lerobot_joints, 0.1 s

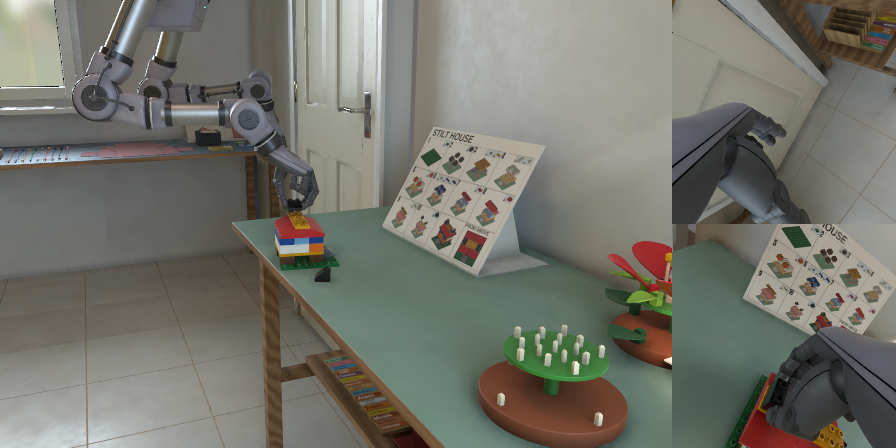R joints -33 8 122 10 -54 0, 291 -283 121, -3 5 -100, 100 8 -3, 25, tips 15 27 124, 22 67 126, 5 67 125, -12 43 55, -28 40 51. L joints -29 11 126 -4 -89 -1, 218 358 152, -47 26 -85, -88 -3 48, 96, tips 15 12 123, 26 -105 124, 5 -106 125, -16 -106 122, -39 -101 104. Torso joints 576. Base. Camera 232 -1608 428, 11 96 -26, 99 -12 0
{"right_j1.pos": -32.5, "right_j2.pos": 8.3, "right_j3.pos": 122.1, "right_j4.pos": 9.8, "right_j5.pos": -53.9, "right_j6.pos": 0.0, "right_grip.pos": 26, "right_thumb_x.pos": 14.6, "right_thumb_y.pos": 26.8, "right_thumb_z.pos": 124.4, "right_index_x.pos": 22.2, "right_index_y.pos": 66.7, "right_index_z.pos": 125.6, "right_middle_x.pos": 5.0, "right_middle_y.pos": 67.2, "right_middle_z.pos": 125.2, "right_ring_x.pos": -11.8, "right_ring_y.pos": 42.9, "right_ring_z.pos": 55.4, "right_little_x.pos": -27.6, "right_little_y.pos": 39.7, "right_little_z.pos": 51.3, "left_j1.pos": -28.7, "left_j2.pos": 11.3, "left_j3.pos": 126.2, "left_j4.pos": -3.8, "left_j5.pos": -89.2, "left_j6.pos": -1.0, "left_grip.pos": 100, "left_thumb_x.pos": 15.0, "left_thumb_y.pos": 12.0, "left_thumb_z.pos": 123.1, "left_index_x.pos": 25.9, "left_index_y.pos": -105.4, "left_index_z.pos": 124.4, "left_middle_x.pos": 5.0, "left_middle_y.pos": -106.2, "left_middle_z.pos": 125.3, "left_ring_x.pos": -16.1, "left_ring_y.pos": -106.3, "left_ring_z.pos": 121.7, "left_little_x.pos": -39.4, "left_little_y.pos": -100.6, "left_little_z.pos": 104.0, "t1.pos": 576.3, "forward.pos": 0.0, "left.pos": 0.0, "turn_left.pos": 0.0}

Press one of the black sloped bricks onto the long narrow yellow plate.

{"right_j1.pos": -32.3, "right_j2.pos": 8.1, "right_j3.pos": 121.5, "right_j4.pos": 9.8, "right_j5.pos": -53.6, "right_j6.pos": -0.2, "right_grip.pos": 11, "right_thumb_x.pos": 20.5, "right_thumb_y.pos": 65.9, "right_thumb_z.pos": 107.3, "right_index_x.pos": 20.2, "right_index_y.pos": 44.7, "right_index_z.pos": 116.9, "right_middle_x.pos": 5.0, "right_middle_y.pos": 48.4, "right_middle_z.pos": 116.4, "right_ring_x.pos": -11.6, "right_ring_y.pos": 42.1, "right_ring_z.pos": 56.0, "right_little_x.pos": -27.4, "right_little_y.pos": 39.7, "right_little_z.pos": 51.2, "left_j1.pos": -28.7, "left_j2.pos": 11.3, "left_j3.pos": 126.2, "left_j4.pos": -3.7, "left_j5.pos": -89.3, "left_j6.pos": -1.0, "left_grip.pos": 100, "left_thumb_x.pos": 15.0, "left_thumb_y.pos": 12.0, "left_thumb_z.pos": 123.1, "left_index_x.pos": 25.9, "left_index_y.pos": -105.4, "left_index_z.pos": 124.4, "left_middle_x.pos": 5.0, "left_middle_y.pos": -106.2, "left_middle_z.pos": 125.3, "left_ring_x.pos": -16.1, "left_ring_y.pos": -106.3, "left_ring_z.pos": 121.7, "left_little_x.pos": -39.7, "left_little_y.pos": -102.0, "left_little_z.pos": 103.2, "t1.pos": 576.3, "forward.pos": 0.0, "left.pos": 0.2, "turn_left.pos": 0.0}
